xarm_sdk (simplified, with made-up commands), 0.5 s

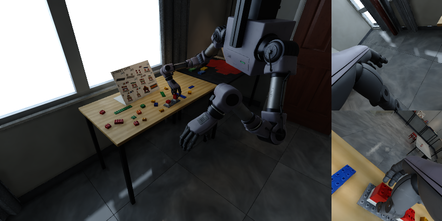R 275 -453 65, 0 1 -100, -55 83 1, 46, tips 15 16 124, 23 77 125, 5 77 125, -12 42 61, -27 39 55. L 460 340 288, 0 0 -100, -100 0 0, 96, tips 15 12 123, 26 -105 124, 5 -106 125, -16 -106 122, -40 -102 103. Base. Camera 717 821 789, -22 -80 -55, -96 27 -1
right.set_servo_cartesian([275.3, -452.6, 65.2, 179.6, 0.5, -146.6])
right.set_gripper_position(407)
right.move_thumb(14.6, 16.3, 124.3)
right.move_index(23.2, 77.1, 125.4)
right.move_middle(5.0, 77.4, 125.4)
right.move_ring(-11.6, 41.5, 60.6)
right.move_little(-27.4, 38.9, 54.5)
left.set_servo_cartesian([460.0, 340.1, 288.0, -180.0, 0.0, -90.0])
left.set_gripper_position(850)
left.move_thumb(15.0, 12.0, 123.1)
left.move_index(25.9, -105.4, 124.4)
left.move_middle(5.0, -106.2, 125.3)
left.move_ring(-16.1, -106.3, 121.7)
left.move_little(-39.7, -102.0, 103.2)
base.move(0.0, 0.0, 0.0)

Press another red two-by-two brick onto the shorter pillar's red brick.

right.set_servo_cartesian([281.6, -448.3, 84.9, 179.6, 0.5, -147.6])
right.set_gripper_position(429)
right.move_thumb(14.6, 13.6, 124.3)
right.move_index(23.1, 79.9, 125.4)
right.move_middle(5.0, 79.8, 125.3)
right.move_ring(-11.4, 40.3, 65.8)
right.move_little(-27.4, 37.7, 59.2)
left.set_servo_cartesian([460.0, 340.0, 287.8, -180.0, -0.1, -90.0])
base.move(0.2, 0.1, 0.0)
